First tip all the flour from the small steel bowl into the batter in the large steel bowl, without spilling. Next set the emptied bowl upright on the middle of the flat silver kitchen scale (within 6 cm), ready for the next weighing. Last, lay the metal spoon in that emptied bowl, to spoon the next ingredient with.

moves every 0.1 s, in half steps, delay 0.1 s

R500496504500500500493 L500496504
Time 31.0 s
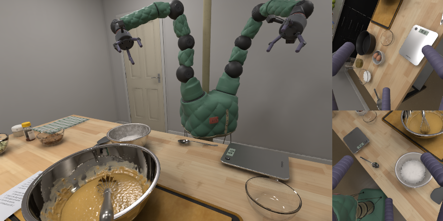C517 R460495460539561431424478438102e516435529 L613495427439558446458534584102e648441545

R500502502500502500500
R496512502500506502487
R492530498500512502500 L502498502
R488550497502518504480
R482574495502526504500
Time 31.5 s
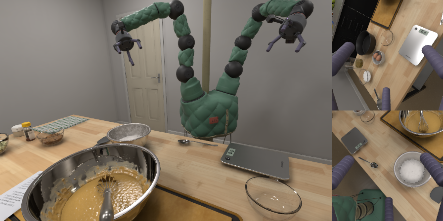C517 R460497460536561430423478441096e517435529 L613494427439558446458534584102e648441545

R476594493504534506493
R472608494504540506500
R469616492504544508493
R467620492504544508500
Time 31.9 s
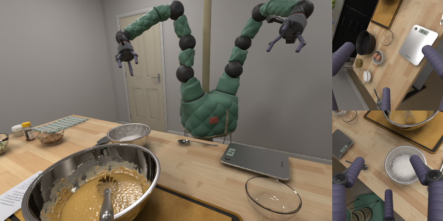C517 R456512458522563426414477455076e516436529 L613495427439558446458534584102e648441545

R465622492504546508493
R465622492504546508500
R466622494506546508497
R468620494506544508500
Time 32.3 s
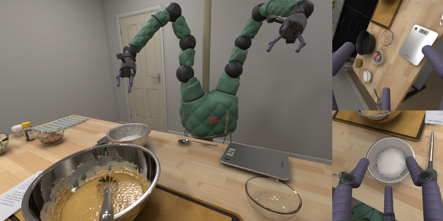C517 R450534456499565424406474478063e512438528 L613495427439558446458534584102e648441545

R470618496506544508500
R474608495504540508500
R478592497504536508500
R482570499504528506500
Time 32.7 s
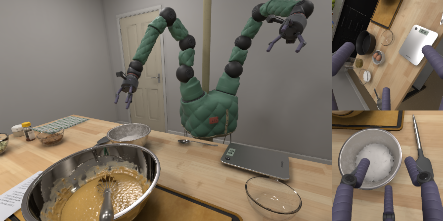C517 R444555454478567429404471502060e504445525 L613495426439558446458534584102e648441545

R488546501502520504500
R492526500
R496510500500506502500
hold
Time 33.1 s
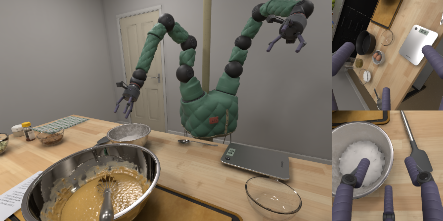C517 R442565454467568434406468514060e502453524 L613495427439558446458534584102e648441545

hold
hold
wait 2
R500494504
R500492506
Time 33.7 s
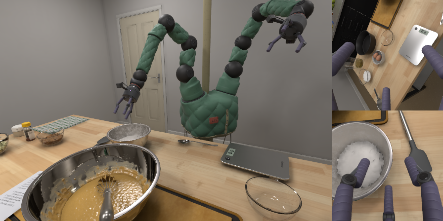C517 R441566454466568435407468515060e502453524 L613495427439558446458534584102e648441545

hold
hold
R502496502
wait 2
R500504500500500500496
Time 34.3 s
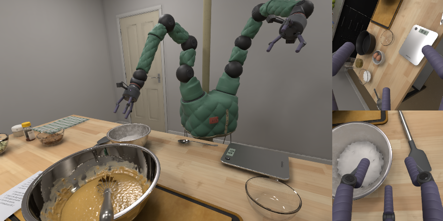C517 R441565454466568435407468515060e503453524 L613495427439558446458534584102e648441545

R496514496500500500492
R493532488
R489546483500500500489
R489558479
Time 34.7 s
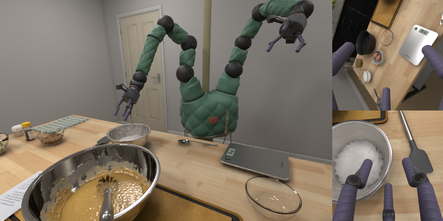C517 R441569452466568435407468515050e501455523 L613495427439558446458534584102e648441545

R487560477500500500495
R489556479
R489546479
R491534482
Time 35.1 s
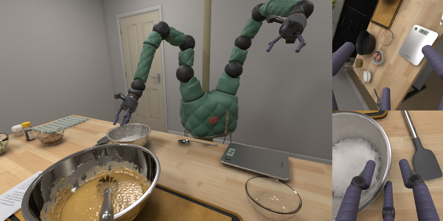C517 R438581448466568435406468515042e493465517 L613495426439558446458534584102e648441545

R491524486
R493516490
R496510494498500500497
hold
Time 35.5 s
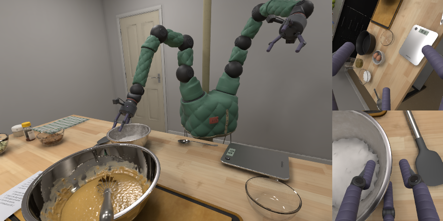C517 R437585445466568435406468515042e491468515 L613495427439558446458534584102e648441545

hold
hold
R500496504500500500460
hold
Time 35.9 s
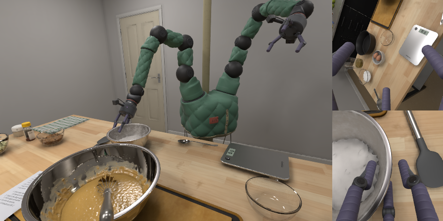C517 R437585445466568434406468515037e491469515 L613495427439558446458534584102e648441545

hold
hold
hold
hold
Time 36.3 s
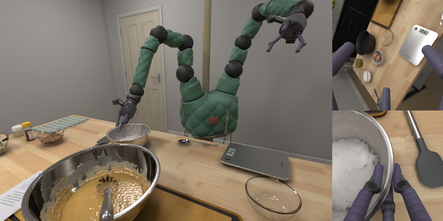C517 R436585445467568434406468515016e490469515 L613495426439558446458534584102e648441545

hold
hold
R502492502
R500484502
R498468498502500502500
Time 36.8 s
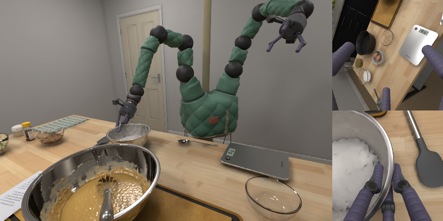C517 R436585445466568435406468515016e491469515 L613495426439558446458534584102e648441545

R493450490500500502500
R487430479500500504500
R482418469502498504500
R469404456504498508500
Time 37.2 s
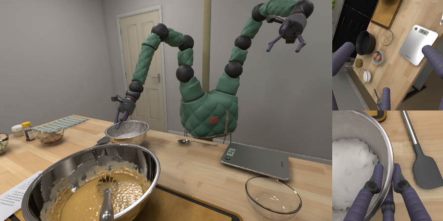C517 R435579443465569436407466514016e493465516 L613495426439558446458534584102e648441545

R463400446507498510500
R458398438509500512500
R456398432509500512500
R454404428509498512500
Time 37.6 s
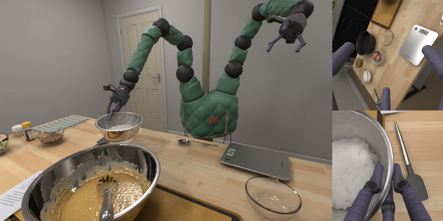C517 R429563434461570440409459511016e495458516 L613495426439558446458534584102e648441545

R450412425509498514500
R447422421511498515500
R443428415513498517500
R441432411513498517500
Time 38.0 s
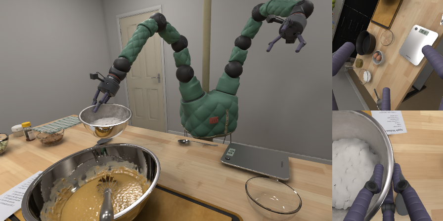C517 R421549421456571445413451506016e490453511 L613495426439558446458534584102e648441545

R441440409515496517500e464526432
R439444409515496517500e468538430
R441448415513496517500e470542430
R450454425511498515500e474538435
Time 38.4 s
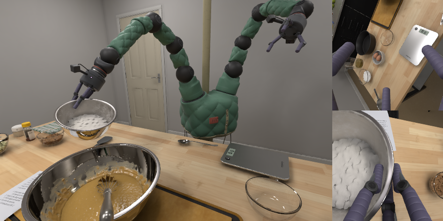C517 R410539405449571452419441499016e484456500 L613495426439558446458534584102e648441545

R458458438509498514500e479534443
R471466456505498510500e486528459
R480474473502498508500e488520469
R491482488
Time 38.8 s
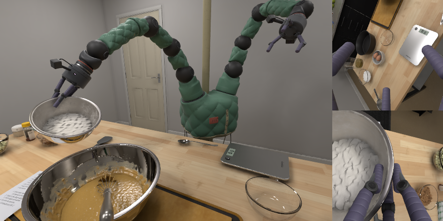C517 R402534392444570457424435493016e480462490 L613495426439558446458534584102e648441546

hold
hold
hold
hold
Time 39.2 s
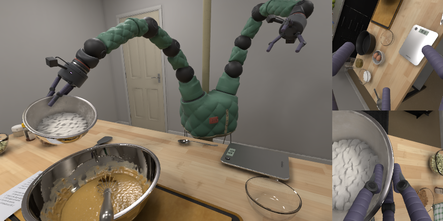C517 R400532390442569457426433492016e480463488 L613495426439558446458534584102e648441546

hold
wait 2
R508488498502500502500
R513484487504498506500
R524478471511494513500
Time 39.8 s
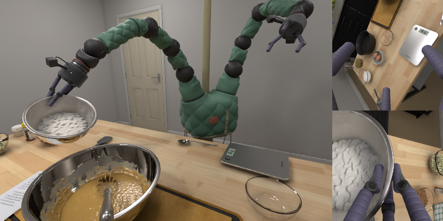C517 R400532390442569457426433492016e480463488 L613495426439558446458534584102e648441546

R533474454513488521500
R545468439520484527500
R552466429522482531500
R554462423524482535500
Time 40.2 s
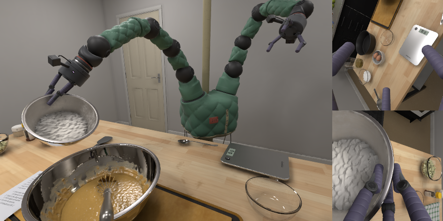C517 R405529383436566460435426482016e482465483 L613495426439558446458534584102e648441545

R554460423524482535500
R554462427522482535500
R552464433522482535500
R553470441520484535500
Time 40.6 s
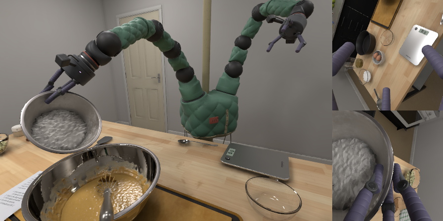C517 R414524369428558462454419464016e487469474 L613495426439558446458534584102e648441546

R553474449518484533500
R552476455516486531500
R552480461514486531500
R550482465514486531500
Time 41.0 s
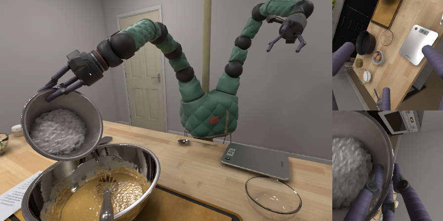C517 R423520359421547461475417451015e492473467 L613495426439558446458534584102e648441546

R550486467512486529500
R548486469512486529500
R549486473510488530500
R549490477510488528500
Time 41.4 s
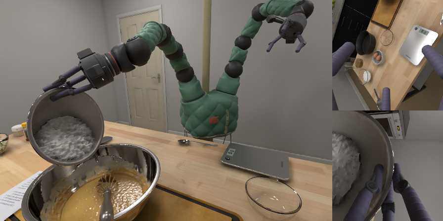C517 R431518353417535458494418443015e496476463 L613495426439558446458534584102e648441546

R547492481510488528500
R545492483507490526500
R547494485507490526500
R547492483507490526500
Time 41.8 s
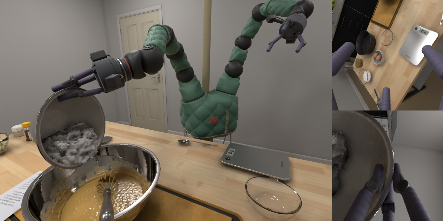C517 R439518348415524453512422439015e499478461 L613495426439558446458534584102e648441546

R547494485508488528500
R547496487508488528500
R549500489506488528500
R550502493506490528500
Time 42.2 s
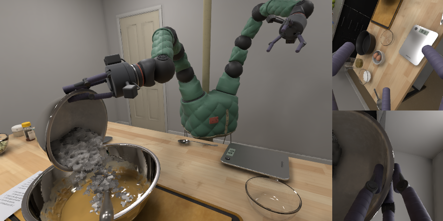C517 R447518345415512449528428437015e502480459 L613495426439558446458534584102e648441546

R552508497504488530500
R552508499504488530500
R554510499504488530500
R552510499504490530500
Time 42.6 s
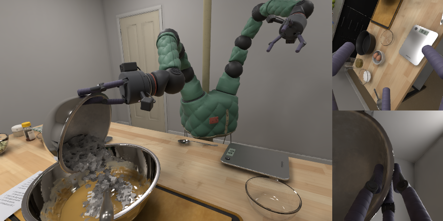C517 R456519344418500443544436437015e504482458 L613495426439558446458534584102e648441546

R552510499504490530500
R554512499504488530500
R552510499504488530500
R548510499504490528500
